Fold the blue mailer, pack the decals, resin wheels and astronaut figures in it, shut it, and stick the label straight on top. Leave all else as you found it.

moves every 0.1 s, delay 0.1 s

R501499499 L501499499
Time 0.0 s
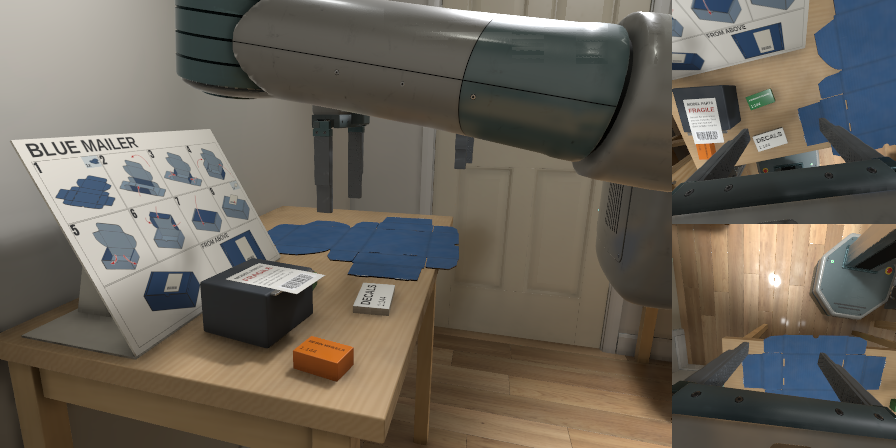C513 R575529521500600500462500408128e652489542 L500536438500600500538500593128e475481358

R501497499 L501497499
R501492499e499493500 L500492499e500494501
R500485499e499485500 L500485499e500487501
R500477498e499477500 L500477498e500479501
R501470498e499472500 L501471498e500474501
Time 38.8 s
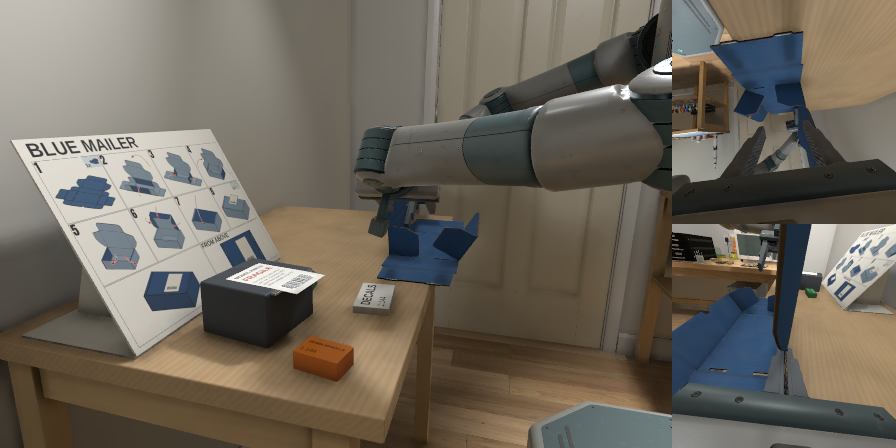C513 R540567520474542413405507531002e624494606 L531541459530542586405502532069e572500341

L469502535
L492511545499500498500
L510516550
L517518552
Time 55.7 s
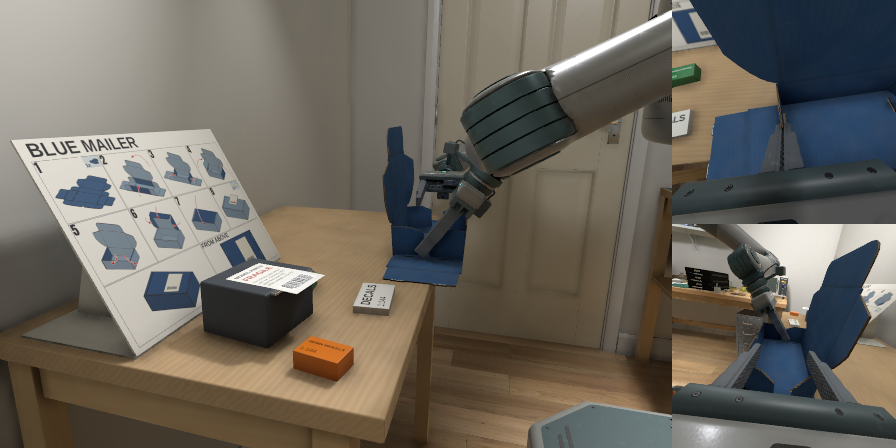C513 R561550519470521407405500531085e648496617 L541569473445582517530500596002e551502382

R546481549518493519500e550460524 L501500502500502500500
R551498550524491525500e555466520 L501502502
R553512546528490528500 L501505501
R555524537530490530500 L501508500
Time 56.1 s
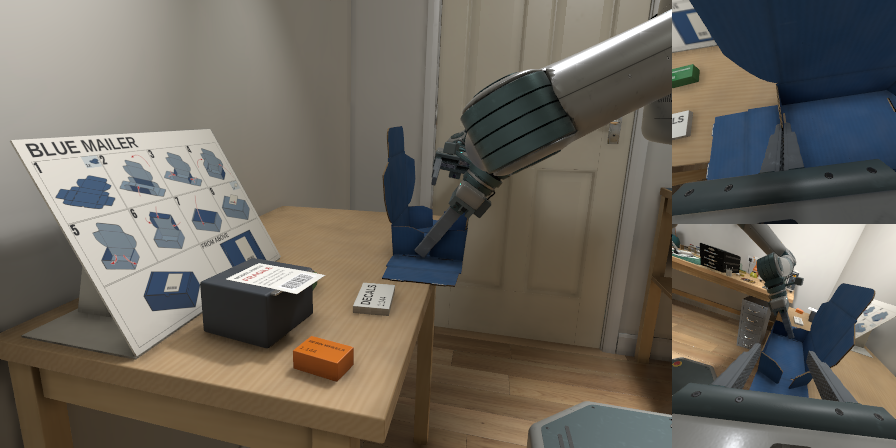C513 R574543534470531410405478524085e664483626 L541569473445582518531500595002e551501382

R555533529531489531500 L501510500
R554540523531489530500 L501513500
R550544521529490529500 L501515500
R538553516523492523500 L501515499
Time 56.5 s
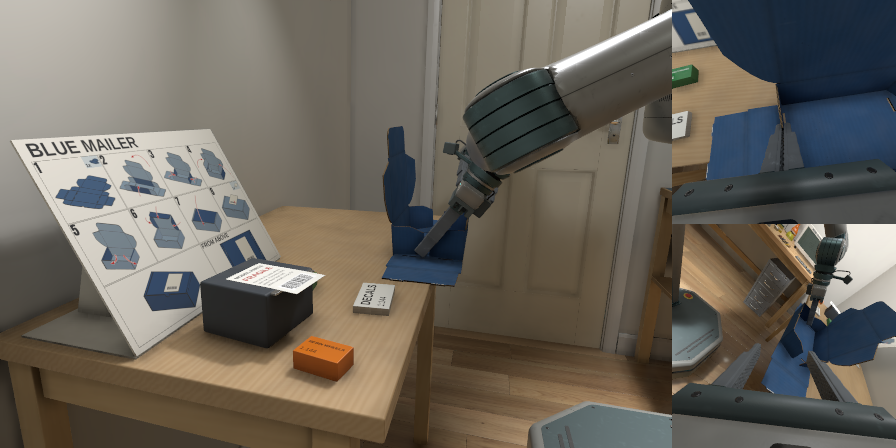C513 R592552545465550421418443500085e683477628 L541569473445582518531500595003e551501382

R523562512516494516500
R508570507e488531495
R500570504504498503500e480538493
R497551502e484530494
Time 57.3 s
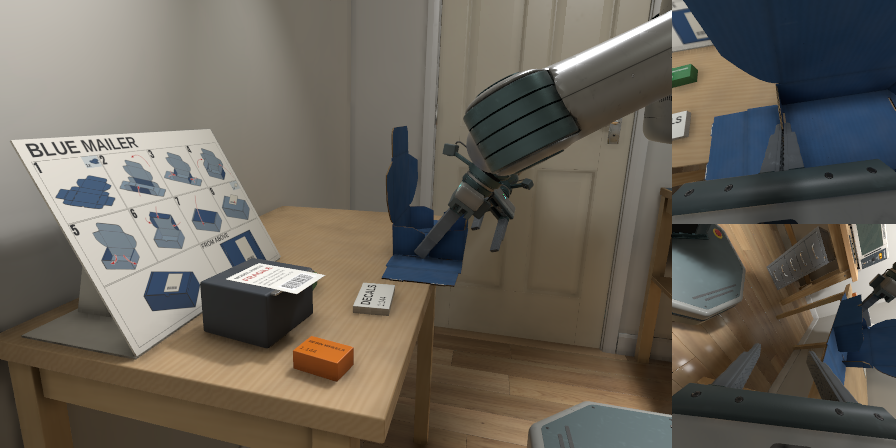C513 R601584550459558430433428479085e685489626 L541570473445582518531500595002e551502382

R500499499
hold
hold
hold
R499499499
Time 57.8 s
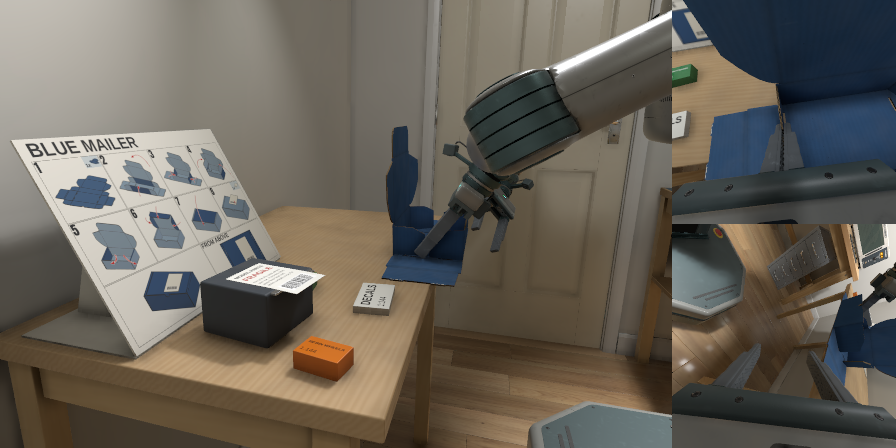C513 R601584550459558430433428479085e685489626 L541570473445582518531500595002e551502382

hold
hold
hold
R490499502500500500469
R479500505e490508498
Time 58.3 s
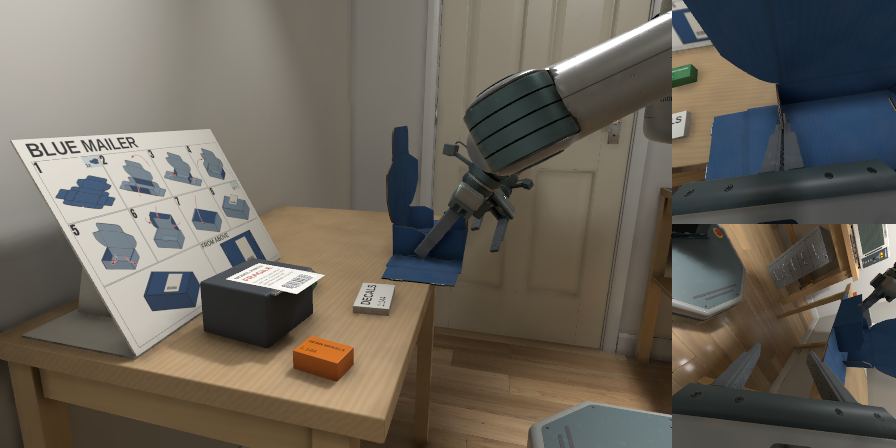C513 R601584550459558430433428479085e685489626 L541570473445582518531500595002e551502382

R470500507500499500500e486514496
R469498508e486513496
R477481504501497500500e491499500
R486462500501496500500e496484504
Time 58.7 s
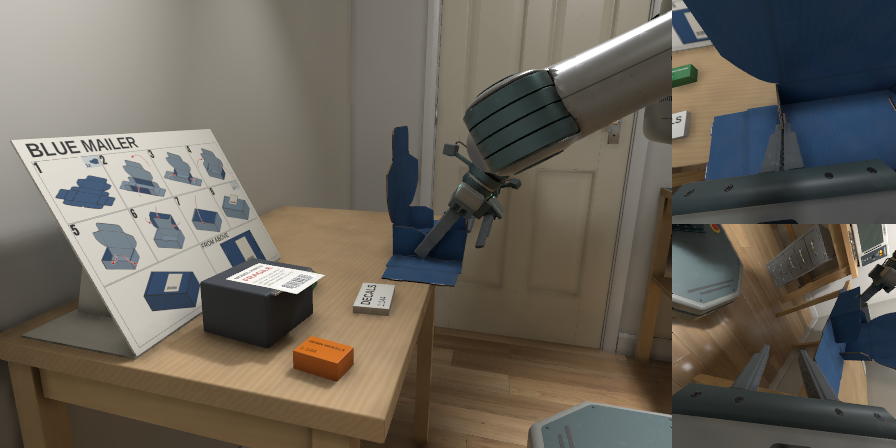C513 R592584552460558429434428479054e681492625 L541570473445582518531500595002e551502382

R489449494500494501500e496477506
R486448487498492501500 Le501503501
R478459477496491502500
R472474468493491503500
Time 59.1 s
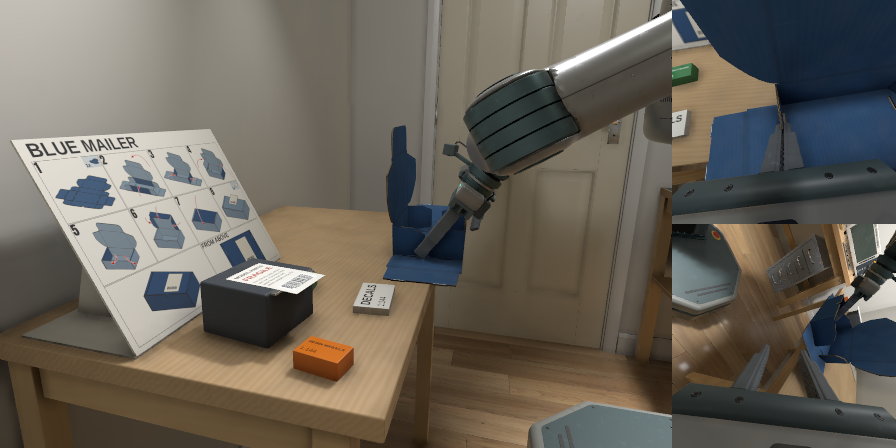C513 R588569550465558426436428474054e680486627 L541570473445582518530500595002e551502382

R472493461490491504500
R477507457488491504500
R483511460489493504500
R488507465493495502500
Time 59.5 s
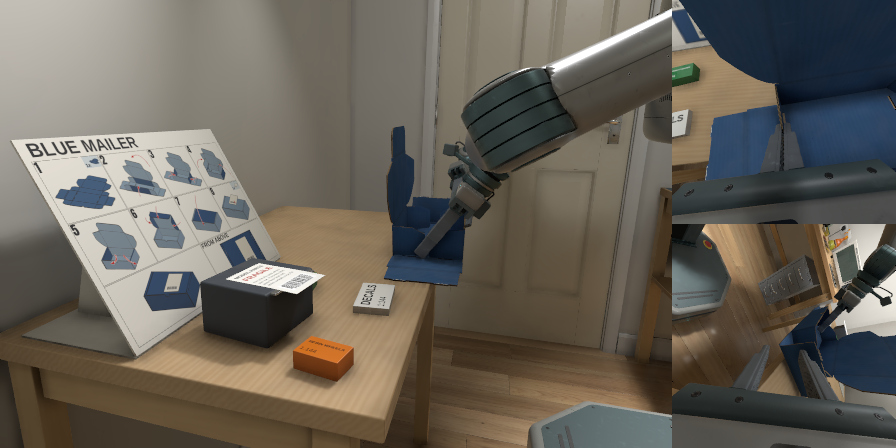C513 R580566539471548417441423475054e670492624 L541570473445582517529501596002e550501383

R492493475499498501500
R493480483505499499500
R491472486509500498500
R487470485511500497500e473463505
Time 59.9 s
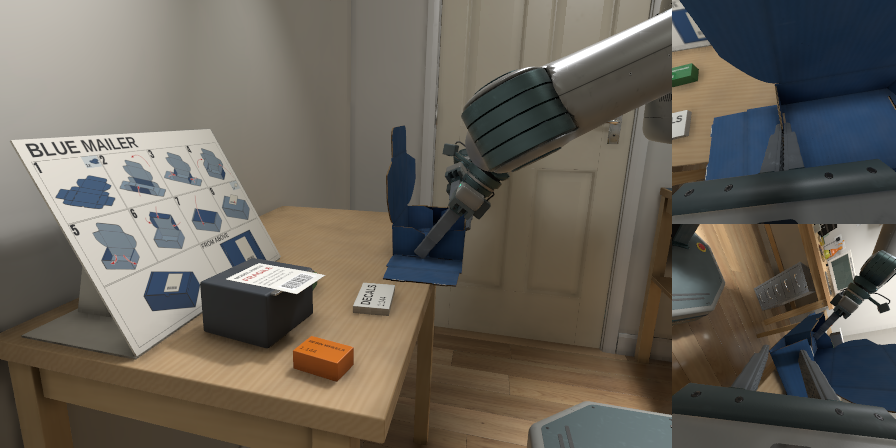C513 R577565532473547416443422475055e664496622 L541570473445582518531499595002e550501382

R483472479512500496500e463461501
R482476473512500496500e454460496
R482483467512499496500
R483492463512497498500
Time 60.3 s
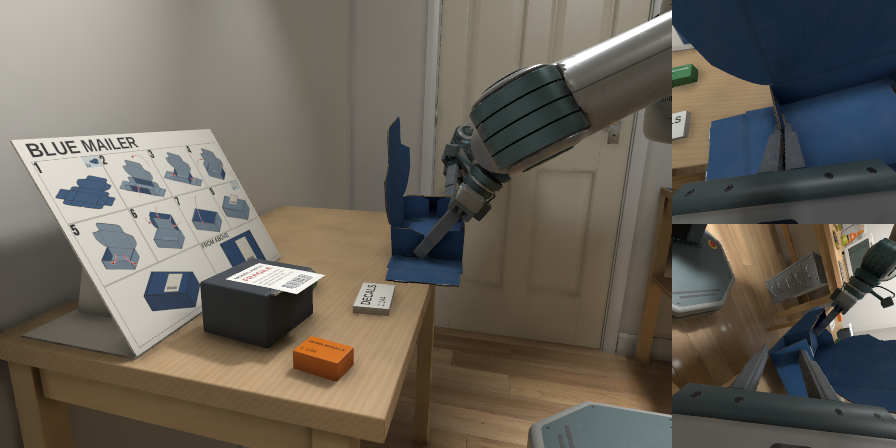C513 R574556530474560425439429464056e657483624 L540569472444580521532497595005e551501378

R483504462514493500500
R483514464517489501500
R483520470522484502500
R484519492528482503500
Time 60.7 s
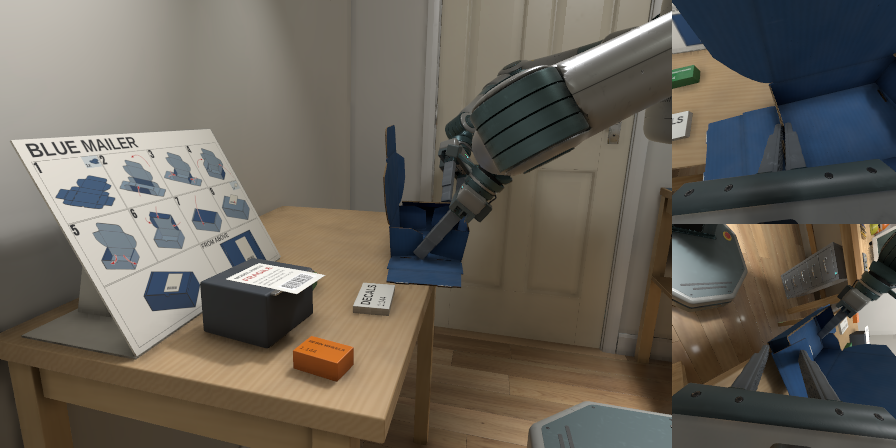C513 R569557521479572434442437449055e641473620 L540570472443580519531499595006e551501379

R487518506535481502500e434456459 Le501504504
R488520511540481499500e428452447
R487522514543482496500e423454433
R488524516542484493500 L504512503
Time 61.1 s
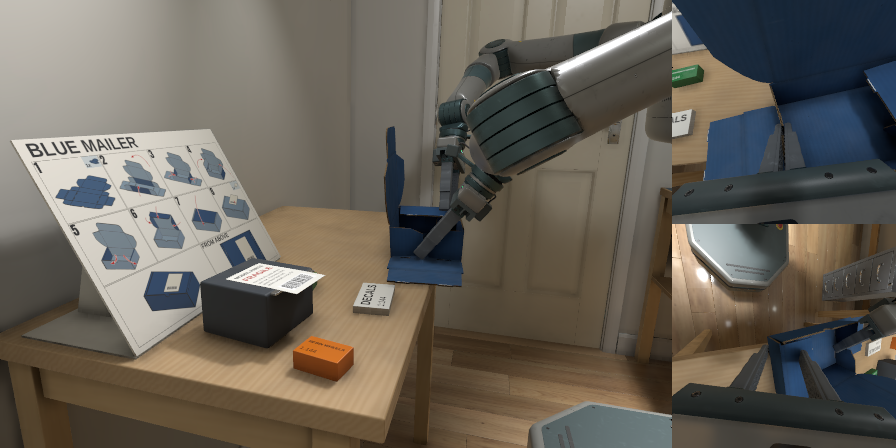C513 R566559518488590459459458419058e620460608 L540570472442580517529501596005e551502383

R489529516537489492500 L504510503
R490534514530495492500e450501442 L504507504
R497503502499500500500e501500501 L497503502500500499500
R497504503494502501500e509505511
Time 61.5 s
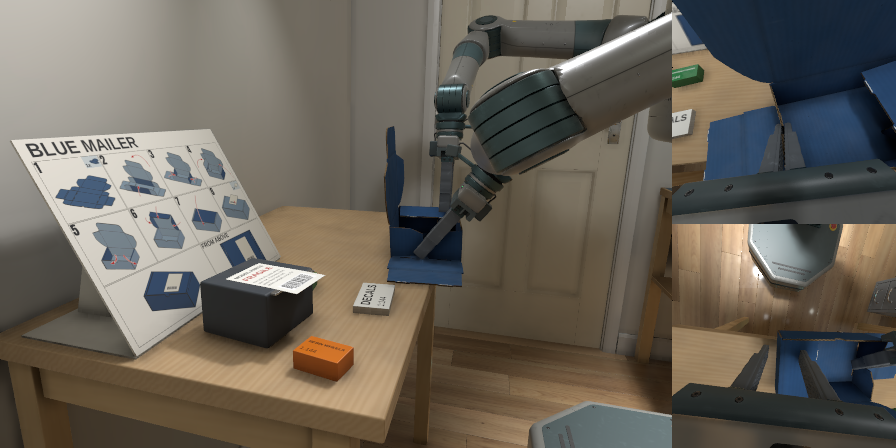C513 R564557519496599487472486405055e604447592 L540570472442580517528501596005e551502383

R498505503 L497503503
hold
R501503500504502499503
hold
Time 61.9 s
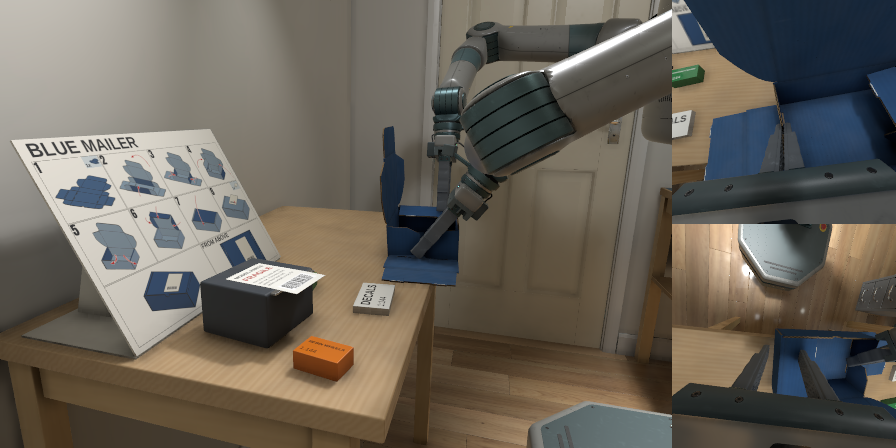C513 R563557520494597478471477407054e607449596 L539570473442580516527500596003e550502383

L502501500
R501501501501500500500 L502499500
R501503501501499500500 L502498500
R501505502502498500500
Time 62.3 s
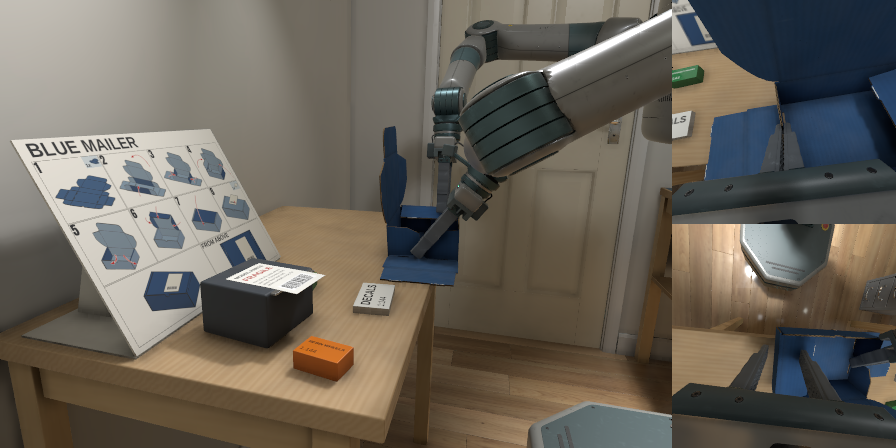C513 R563558520494598480470479407058e606448595 L539570473442580516527500596002e550502383

R500507502503498499500
R500508502503498499500
R499509502504498499500
R500509502505498499500
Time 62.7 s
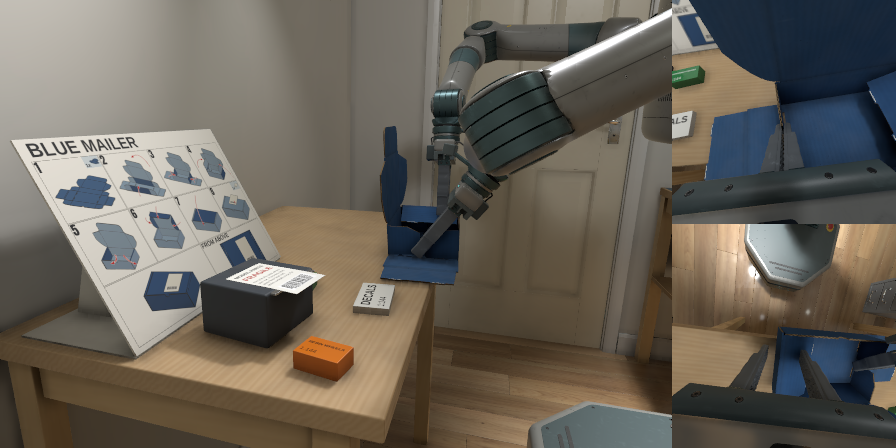C513 R563560520496598482472481406058e605448594 L539569473442580516527501596002e550501383

R499509502505498499500
R500509502506499499500
R500509503506499499500
R500509503506499499500 L502499500500501500500
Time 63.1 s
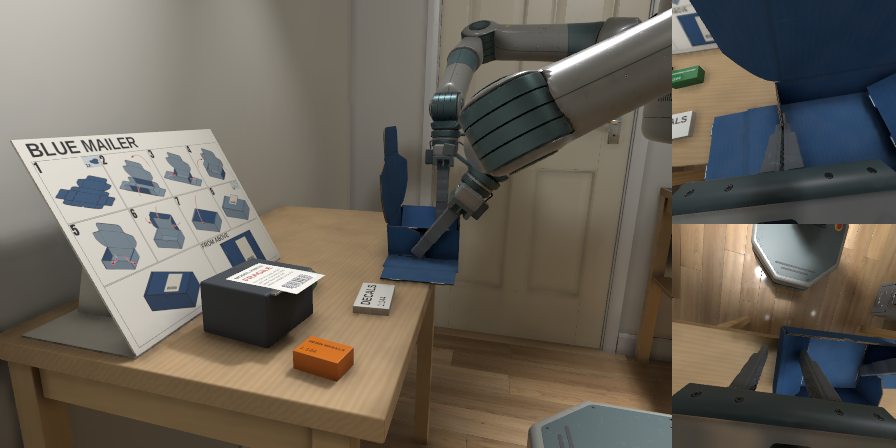C513 R563562521497599487474486404058e603449591 L539569473442580516528501596002e550501383

R500509503506498499500
R500507502
hold
hold
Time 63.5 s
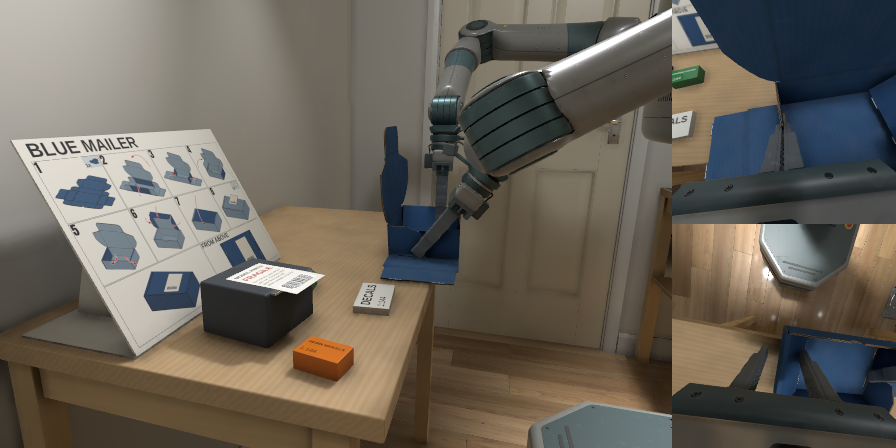C513 R562565521498600492475492403058e600449588 L539569473442580516528501596002e550501383

hold
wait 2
R496505504504502499500e494508493 L501500500
R491509506508504498500e490516489 L501501500
R487512506510504498500
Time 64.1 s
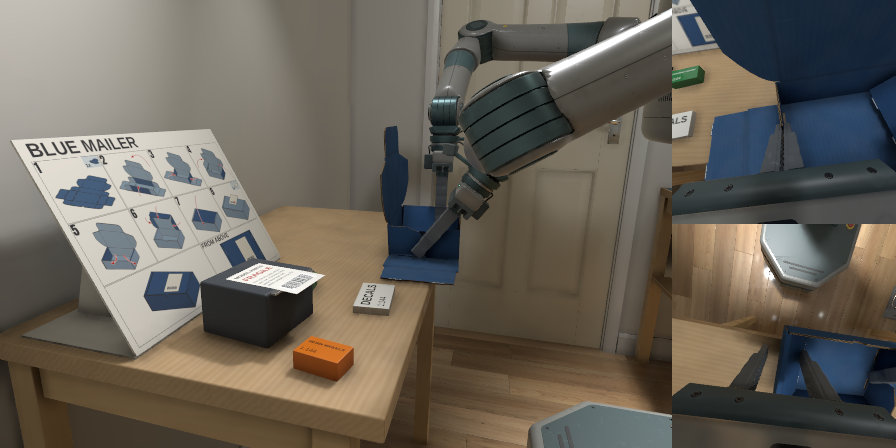C513 R562565521498600493475493403058e599450587 L539569473442580516528501596002e550501383

R487511505509502498500
R491507503
R496504502
hold
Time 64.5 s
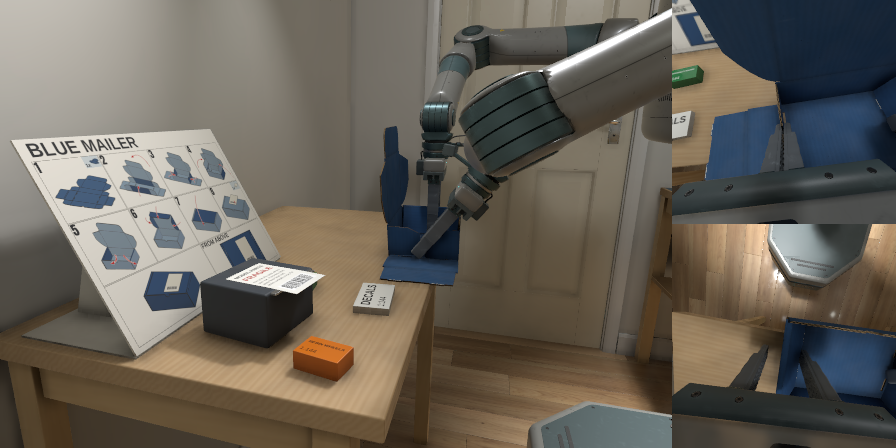C513 R558569523501600502472502404058e595454582 L539570473442580516528500596002e550502383

hold
hold
hold
hold
R501500501500501500460
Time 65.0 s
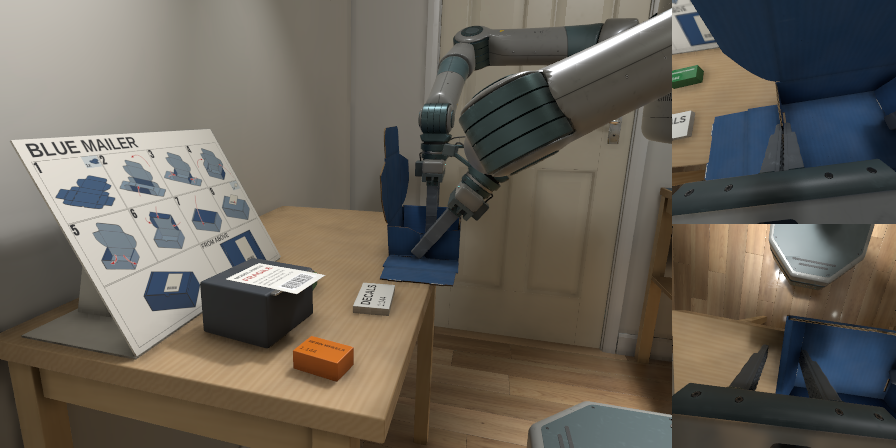C513 R558569523501600503472503404058e595454581 L539570473442580516528500596002e550502383

R501500500500501500460
R500500500500501500460
R501501505502500500472
hold
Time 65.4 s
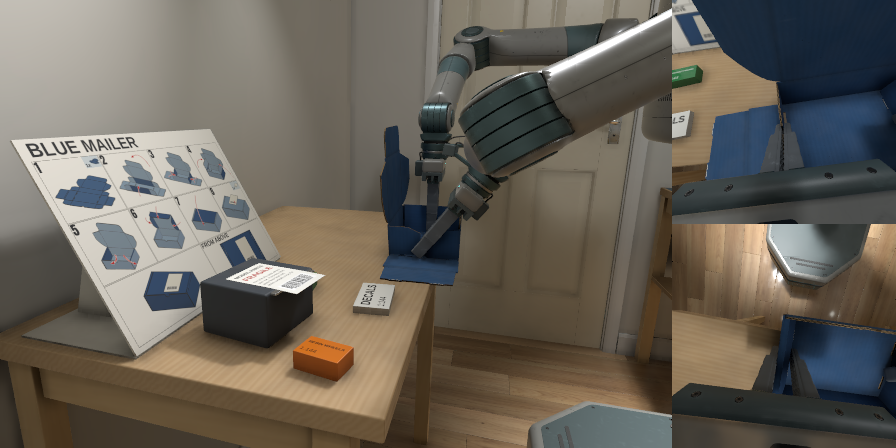C513 R558569523500600501472501404017e595454582 L539570473442580516528500596002e550502383

hold
hold
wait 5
R501504500
R501508500
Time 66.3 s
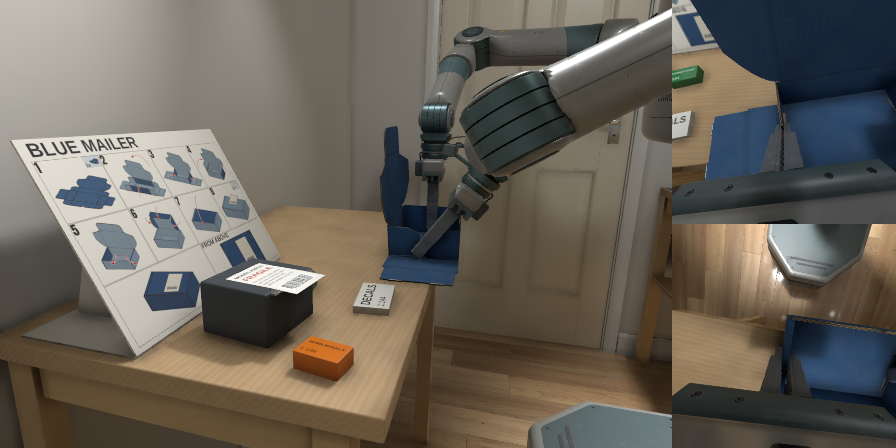C513 R558569523500600501472501404009e595454582 L539570473442580516528500596002e551502383

R501511501
R501514501
R501516501
R501518501
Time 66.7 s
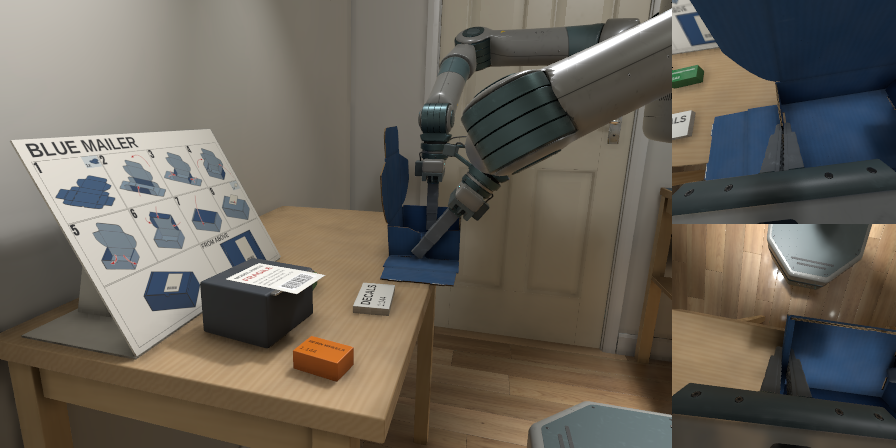C513 R558569523500600501473501404009e595455582 L539570473442580516528501596002e551501383

hold
R502517501502501499500
hold
hold
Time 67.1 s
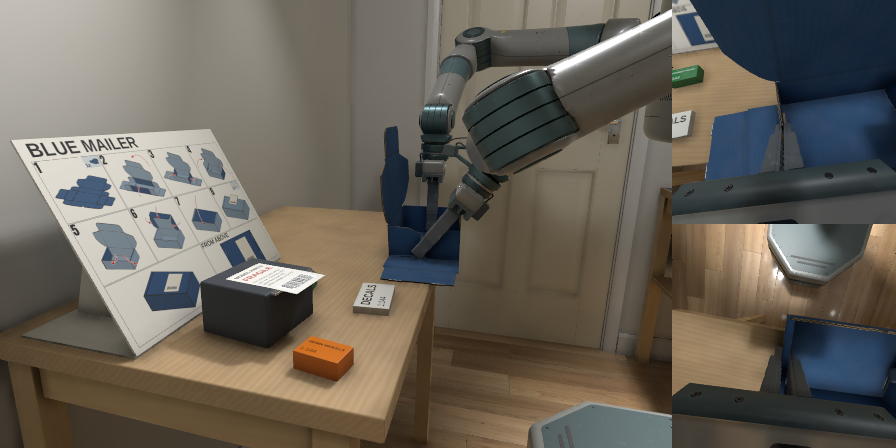C513 R558569523500600501472501404009e595455582 L539570473442580516528501596002e551501383

hold
hold
hold
L500500500500500500500
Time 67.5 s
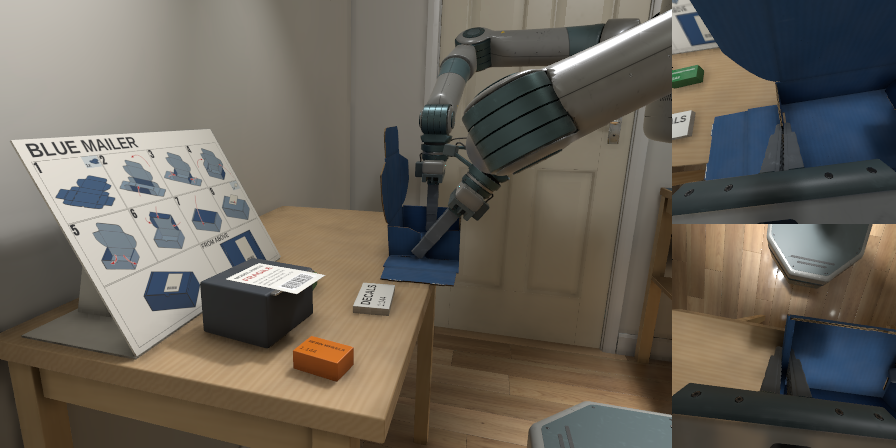C513 R558570523500600501472501404009e595455582 L539570473442580516528501596002e551502383

hold
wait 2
R502513501 L500500500500500500538
R502511501 L500497500
R502510501 L503483497500502496500
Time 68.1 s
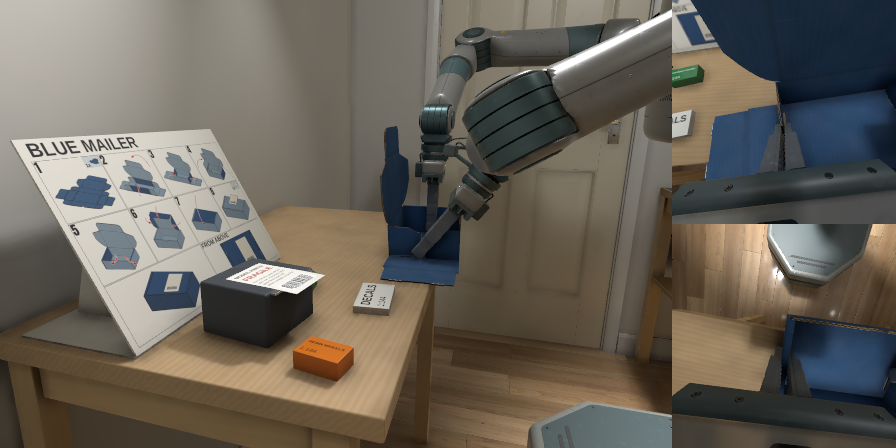C513 R558570523500600501472501404009e595455582 L539570472442580516527501596020e551502383

L505466492501502491500
L507451486504501482500
L509448480508499474500
L515465470516495469500
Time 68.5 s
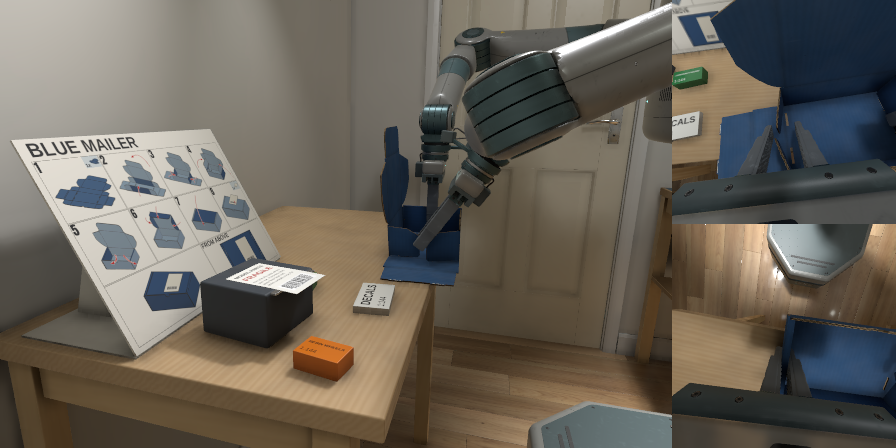C513 R558570523500600501472501404009e595455582 L541562470449584518529497596040e549495378

L522488459523491469500
L527507450528487469500
L529515445530486470500
L529516444531485470500
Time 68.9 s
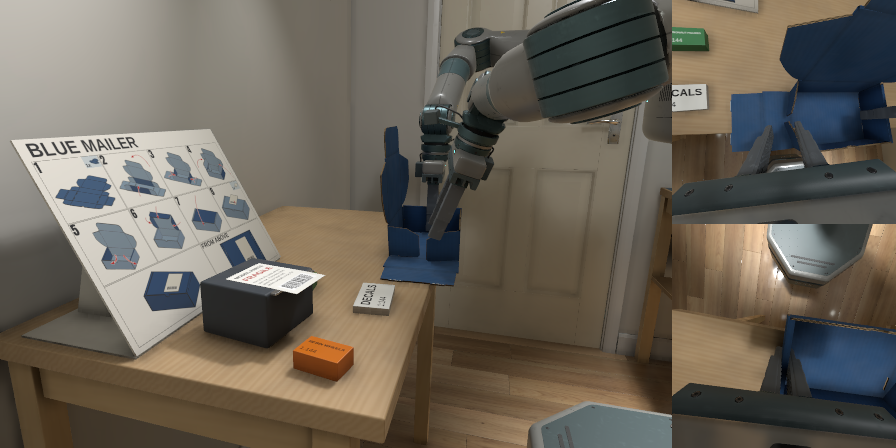C513 R558570523500600501472501404009e595455582 L547555459478592533516470594040e559486352

L527515446530485472500
L522512452527485475500
L517510459522487479500
L514508464519489481500e542490470
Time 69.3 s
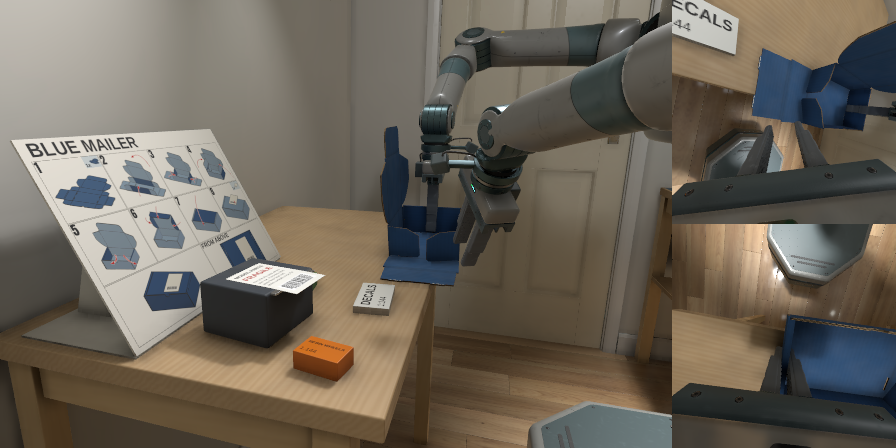C513 R558570523500600501472501404009e595456582 L556560441499580560487440579040e583482324

L512516468517490483500e533499480
L510529470516491484500
L506544476514493487500
L501558486509495492500
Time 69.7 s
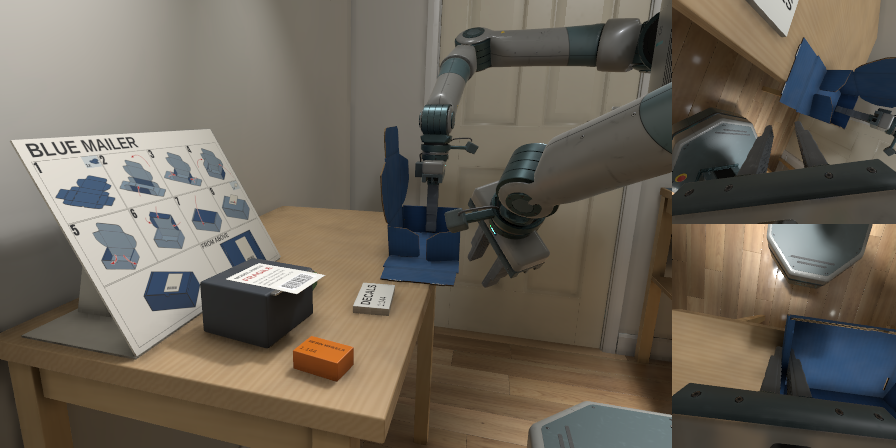C513 R558570523500600501472501404009e595455582 L560565430506566575465431563040e595480316

L497560495
L497544500
hold
L500507500
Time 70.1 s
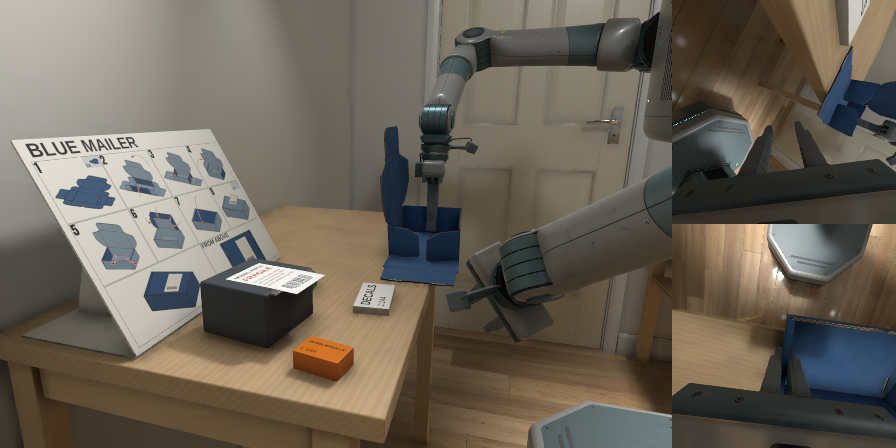C513 R558570523500600501472501404009e595455582 L560583426507559581457429556040e596491319

hold
hold
hold
hold
hold
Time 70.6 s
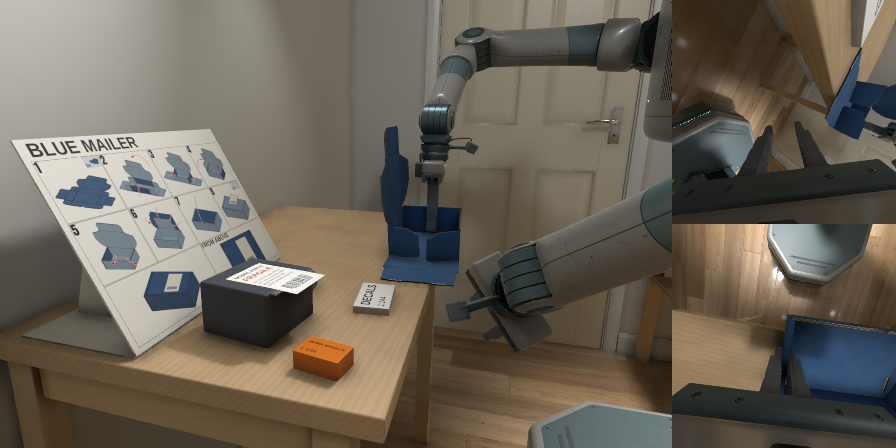C513 R558570523500600501472501404009e595455582 L560585426507559580457429556040e596492319

L500499502
hold
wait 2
L491500505500500500514
L481501509
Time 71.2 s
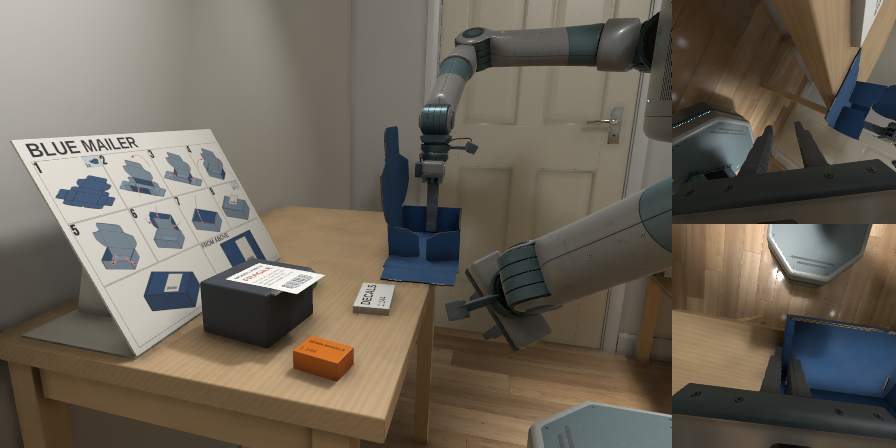C513 R558570523500600501472501404009e595456582 L560585426507559580457429556040e595492319

L472501512500501500500
L470498512
L478481510500503500500
L488462509500504500500
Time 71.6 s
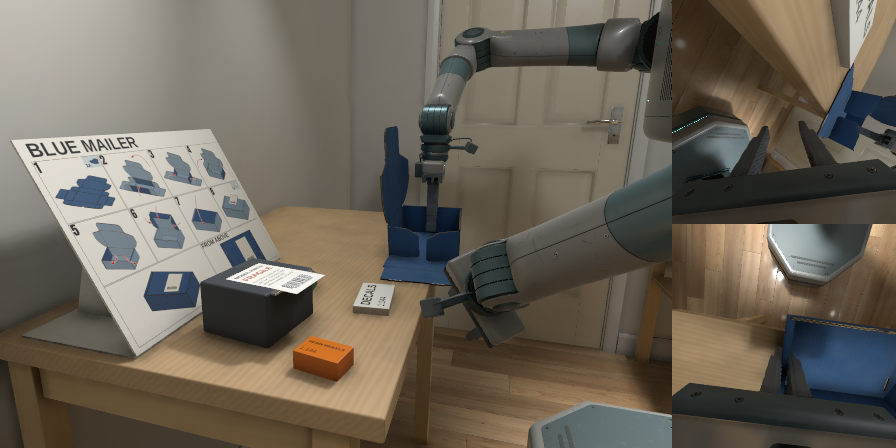C513 R558570523500600501472501404009e595456582 L551585430508559581458429556054e592495323

L494449512501506500500
L497449519502508500500
L495460531504509500500
L495474542507509499500
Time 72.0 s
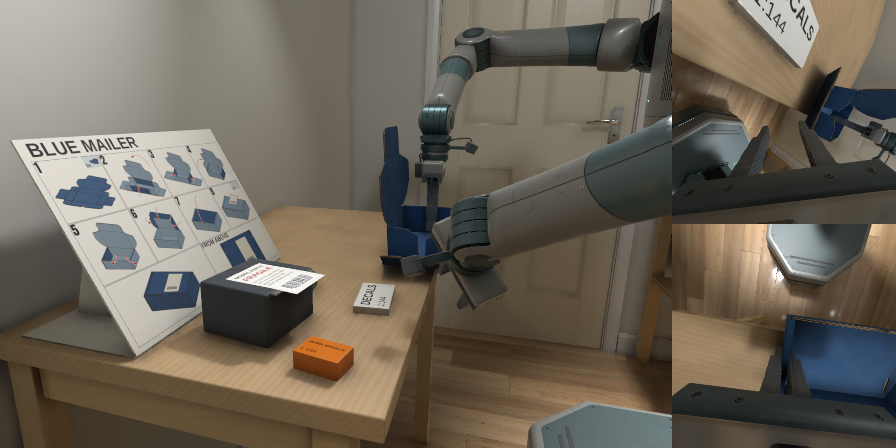C513 R557570523500600501471501404009e595456582 L549570434513558580462428558054e589491323

L499493548510509498500e476528529
L505507549513509497500e479537533
L509512543511507497500
L510508535507505498500
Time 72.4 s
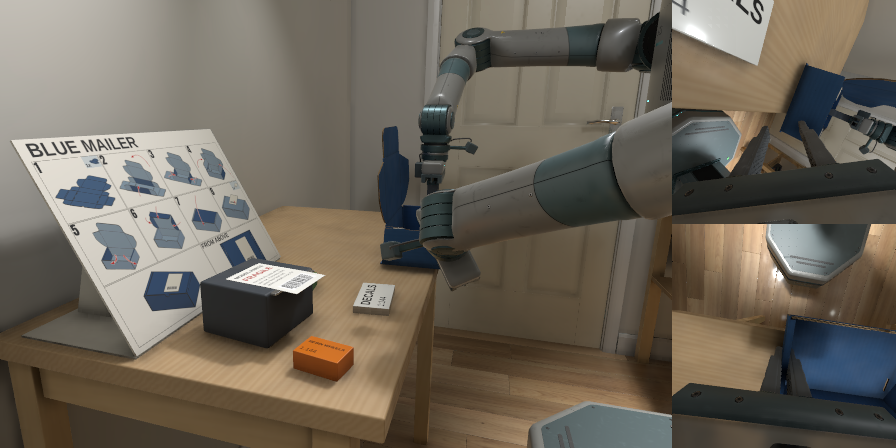C513 R557570523500600501471501404009e595456582 L549567448523549584466423554054e582497330

L507494524501503500500
L504480517496501501500
L499473517492500502500
L494472520489500503500
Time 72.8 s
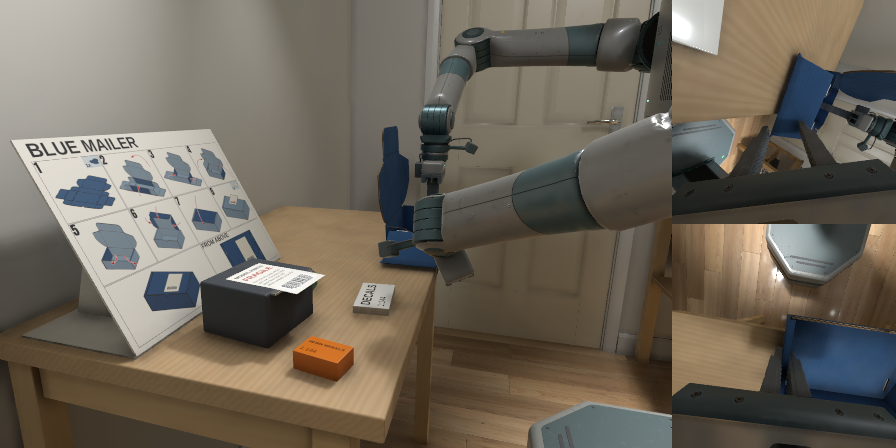C513 R557570523500600501471501404009e595456582 L551566455526547584467422554055e579502335

L494473526487500504500
L496477530487500505500
L499482532488500505500
L501489534489501506500
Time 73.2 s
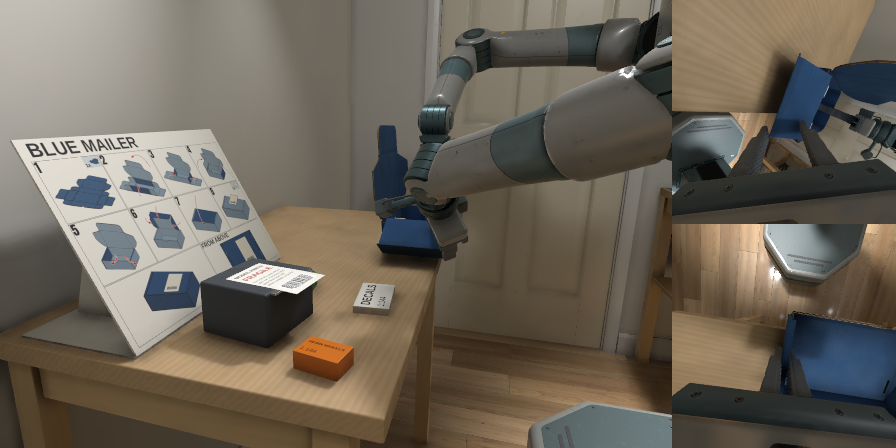C513 R557570524499600499469499405009e596456584 L549558462525560576471430565055e572493338

R505509498 L498503525488504509500
L495512520487507513500
L492517514483512517500e469487538
L489518508479516521500
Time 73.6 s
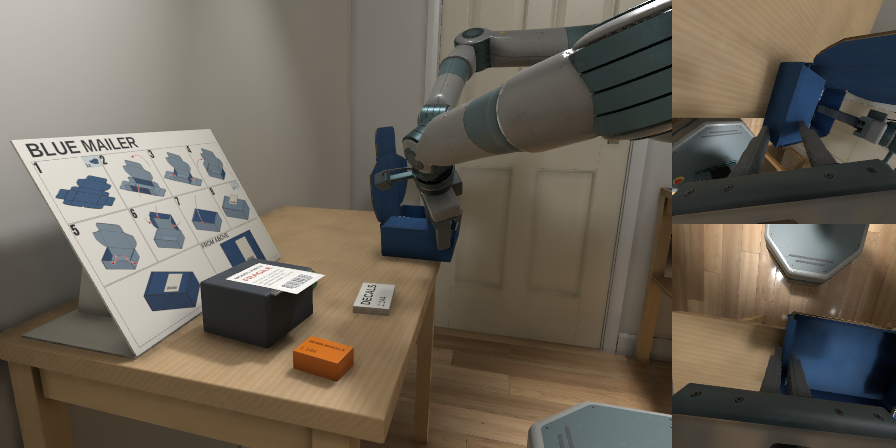C513 R557570524500600501469501405009e595456583 L549558470522572566482437575055e563489347

L487519501471518522500
L486521498465519522500
L485521497462518520500
L487521497462517517500
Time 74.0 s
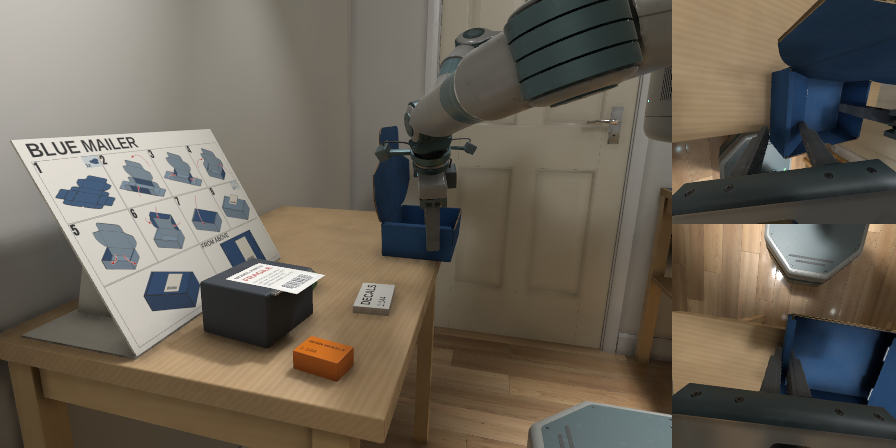C513 R557570524500600501469501405009e595456582 L546563471513592538512460591055e553483361

L491511500469513514500
L495509499476508510500
L499508499485504506500
L500508499491502503500
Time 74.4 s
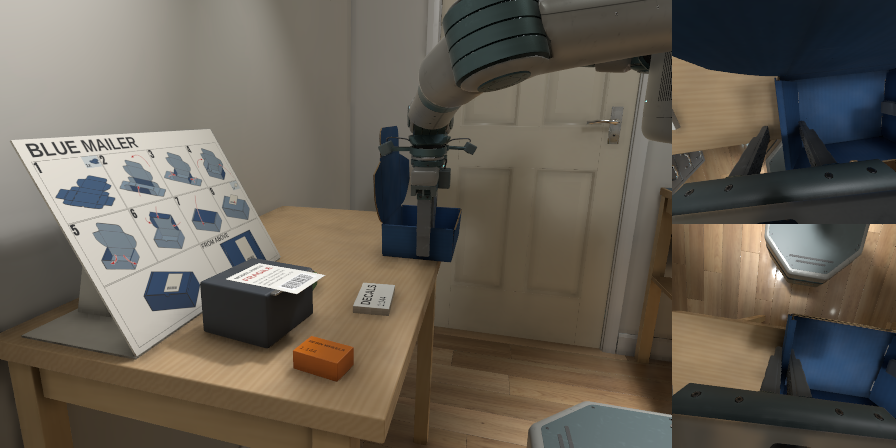C513 R557570524500600501470501405009e595455582 L543567472502600505529495596054e543478384

hold
hold
hold
hold
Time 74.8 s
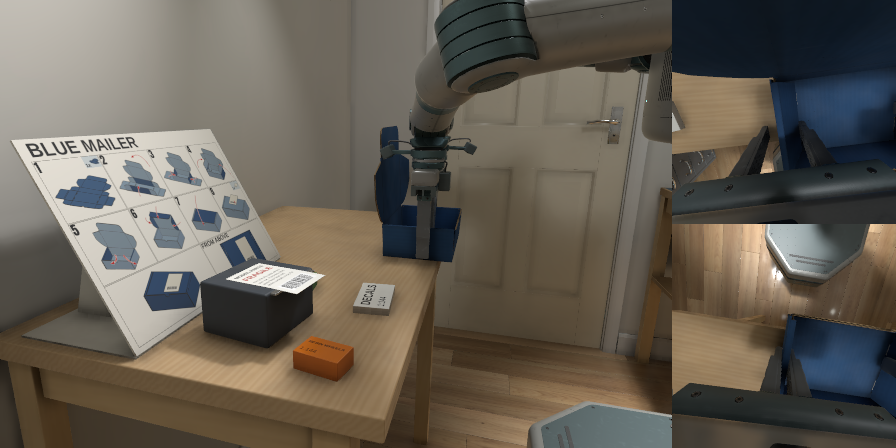C513 R557570524500600501470501405009e595455582 L543569472500600500530500595054e542478390

L500500500500499500460
L500500500500499500460e499497503
L500500500500500500460
L498500497499500500490
L499501500498500500491
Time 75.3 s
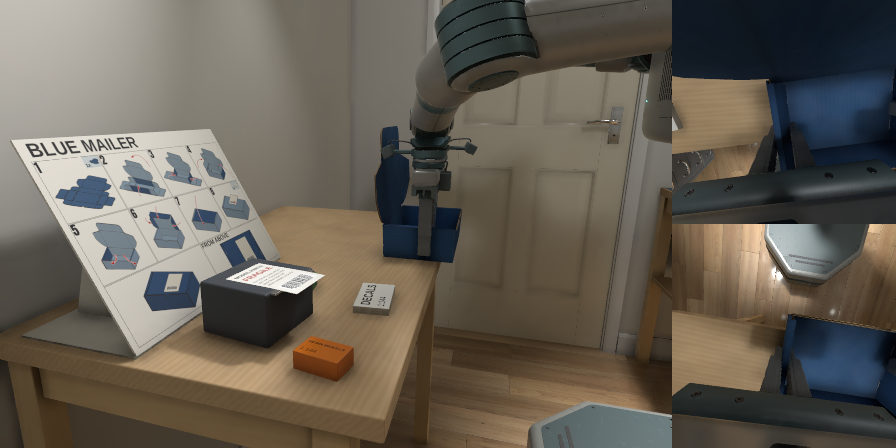C513 R557570523500600501470501405009e595456582 L543569472500600501530499595017e542477390

L500501502499499500485
L501500502
hold
hold
hold
